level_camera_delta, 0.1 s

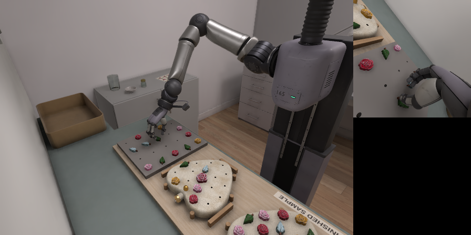R -99 491 702, 0 100 -1, -80 0 -60, 27, tips 13 20 104, 20 59 105, 5 59 105, -8 34 56. Base. Camera 569, -2 51 86, 100 5 0

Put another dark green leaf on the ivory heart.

R492512527501499500499t500500500i500500500m500501500r500500500 B500500500
